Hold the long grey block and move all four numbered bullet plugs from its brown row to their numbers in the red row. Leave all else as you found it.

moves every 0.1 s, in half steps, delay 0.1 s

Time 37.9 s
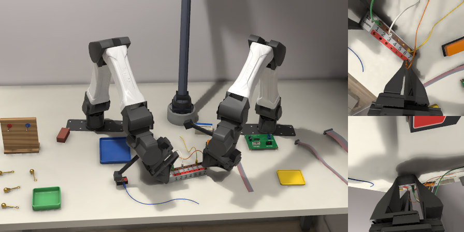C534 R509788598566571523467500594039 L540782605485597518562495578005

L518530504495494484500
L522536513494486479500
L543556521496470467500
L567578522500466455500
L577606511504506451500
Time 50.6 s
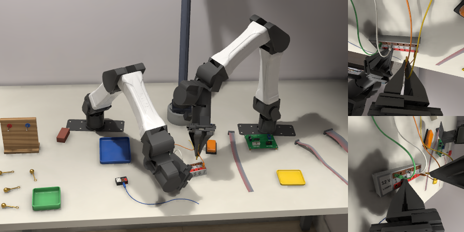C534 R523784603564564543554423535000 L536776606499586449600503502005

L453482468486512506500
L466484479490432506500
L479488483495374506500
L493488492496340505500
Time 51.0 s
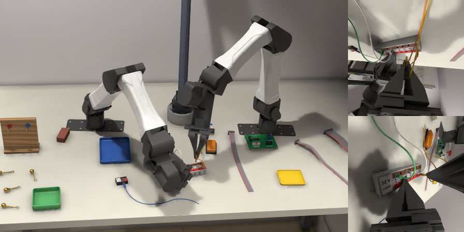C534 R523784603564564543554423535000 L534778604492586449599499485005

L507484499493336505500
L509478495490396511500
L508476493489476513500
L499476488485552513500
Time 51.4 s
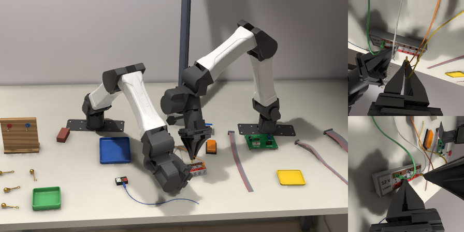C534 R523784603564564543554423535000 L533777604521586454590501543005

L485472481481604511500
L471464477478636509500
L458464468475648510500
L457470465476624508500
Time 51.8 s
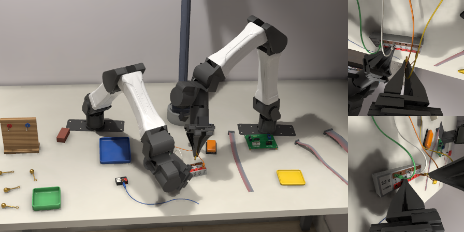C534 R523784603564564543554423535000 L535776605503586449599503511005

L452468466
L453466468478558514500
hold
hold
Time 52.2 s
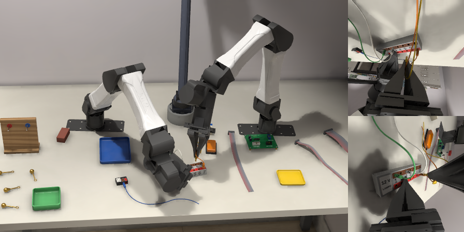C534 R523784603564564543554423535000 L534777605485586451596500471005

hold
R444660468465484541500 L477480478493498510500
R455640474472486535500 L489496486500486500500
R464618478477488529500 L486500484506474496500
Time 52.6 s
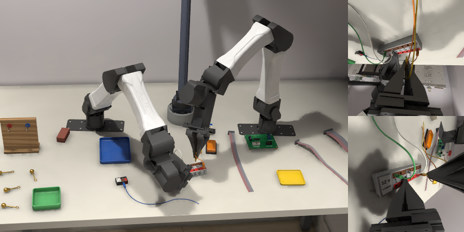C534 R523784603564564543554423535000 L534777605484585451594499467005

R474594485484492523500 L477500480509466495500
R482570491489494517500 L471500473509458495500
R490552497494496513500 L470498470508452497500
R492548498496498513500 L471500468504454500500
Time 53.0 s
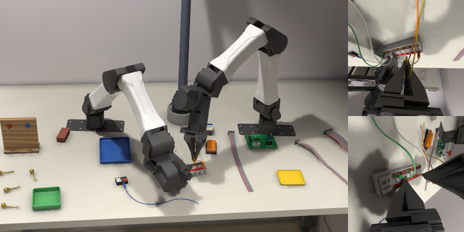C534 R523783603564564543553423535000 L533779604493589455597496477005

L473506469501458503500
L476516472497468505500
R490550497494496513500 L477522478
L477518478
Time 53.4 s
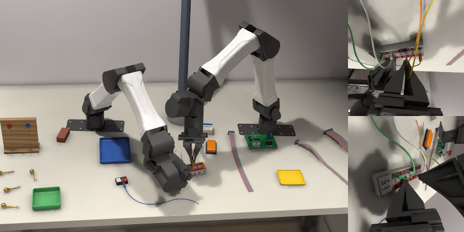C534 R523783603564563543553423534000 L532781603504591459599492492005

R490552497 L479512479
L479508479
hold
hold
L488484483
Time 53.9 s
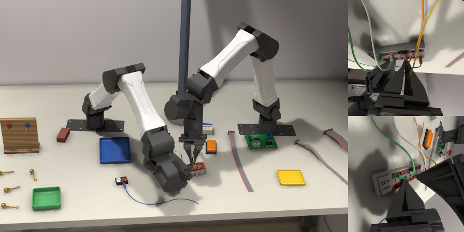C534 R523783603564563543553423534000 L532782603505591459600492496005

L495466484492494507500
L494472479491490509500
L492484476488486510500
L487490471488484512500
L486494469488484512500
L486494469
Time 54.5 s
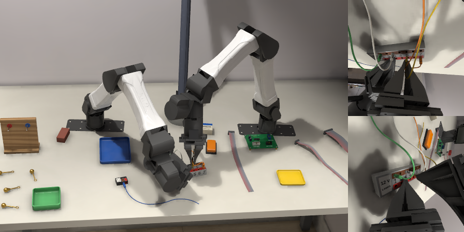C534 R523783603564563543553423534000 L533782602506591459600493498005

hold
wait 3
L492478480492494507500
L496466485
L486472478
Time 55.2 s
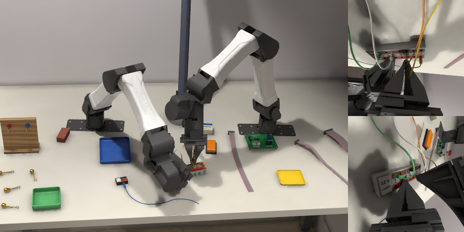C534 R523783603564563543553422534000 L533782602506591458600493501005

L475482470488496510500
L470486465488496512500
L470492465
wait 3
L483480476489496508500
L492470485492496507500
L486480484492498507500
L478492480489500508500
L475498479
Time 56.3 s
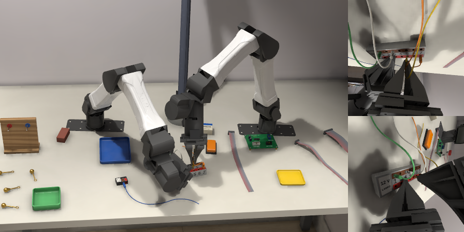C534 R523783603564563543553422534000 L532781602506591459600493501005

L475502479
L477504478490500506500
hold
hold
L484484483
L488470488491502505500
L485478486
L479488483490504506500
L477494480
L475498479
L476498477488506507500
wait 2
R480578490489494519500 L485500486492504503509
R471598486481490524500 L490498493495502502500
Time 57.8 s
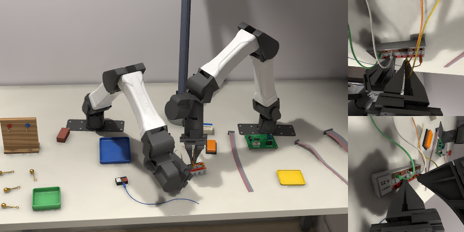C534 R523783603564563543553422534000 L532781602506591458600493499005

R469604485481490526500 L492484494494498504500
L488470492493496505500
R469602485 L485476490493492505500
L480488486493490505500
L474490481492488507500
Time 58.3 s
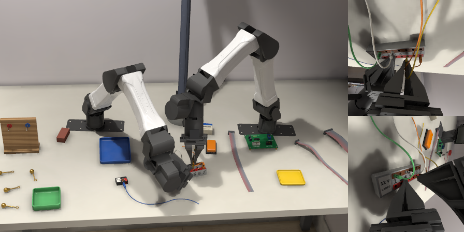C534 R523783603564564543553423534000 L533781602506591459600493499006

L469492476489488508500
L467494473488488510500
L463494471487488509500
L461492470486488511500
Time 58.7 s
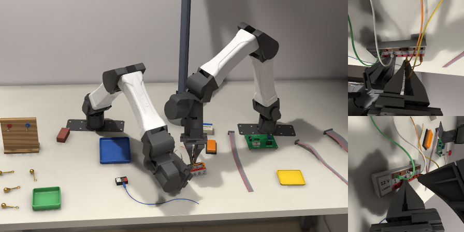C534 R523783603564564543553423534000 L532781602507591459600493503006

L459490469
L461488470485490513500
hold
hold
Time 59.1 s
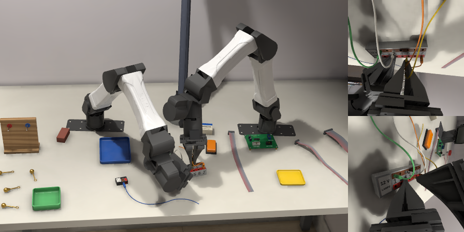C534 R523783603564564543553423534000 L532782602509591459600493507006

hold
hold
R478576491489494519500 L478486480488494510490
R487554496493496514500 L495484487488492510500
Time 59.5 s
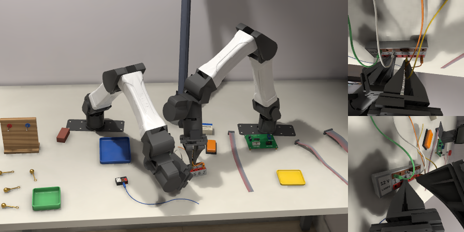C534 R523783603564564543553423534000 L532782601510590458599493508006

R487550498494496513500 L503482488488488510500
R487550498 L509480487485484513500
R487552498494496513500 L510478485485482513500
L507478486485484513500
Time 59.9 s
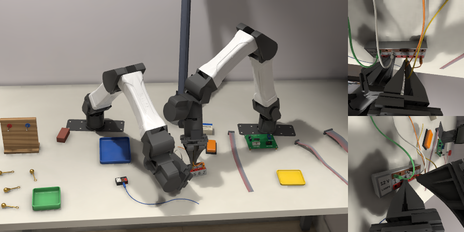C534 R523783603564563543553423534000 L533782601510590458599494511005

hold
hold
hold
L503484488492496503500
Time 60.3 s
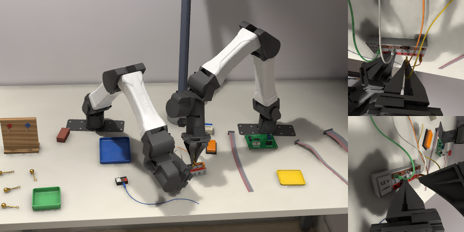C534 R523783603564563543553422534000 L533780601509589456599498515005

L502482487492498503500
L503496490495500497500
L504510491498500495500
L506516492
L506520492501498494500
L506524492
L508526493502498492500
L507524495
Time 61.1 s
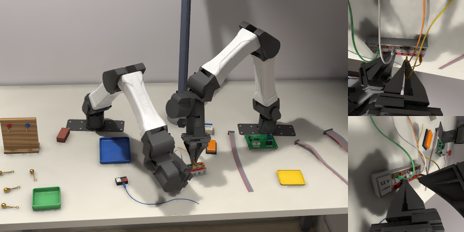C534 R523783603564563543553422534000 L533781601510589456599497515005

L507522495501500494500
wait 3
L516514495
L526516497501500498500
L530530512508496493500
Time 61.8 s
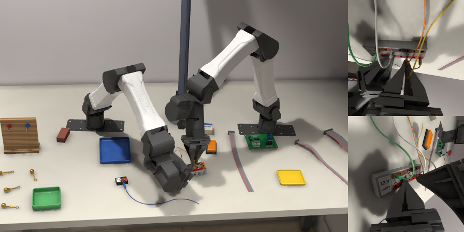C534 R523783603564563543553422534000 L534782601511589457599495515005

L530546530515486487500
L534564548523470480500
L537582565533450474500
L535594570536432471500
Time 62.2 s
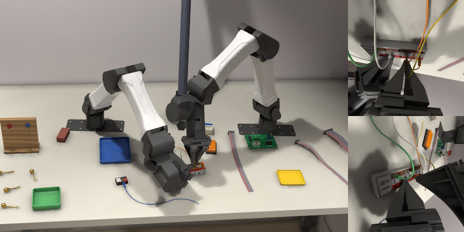C534 R523783603565563543553422534000 L534783601512589456598496519005

L532600571536420471500
R486552497 L528600570533424474500
L525594563528434478500
L516566541516450486500
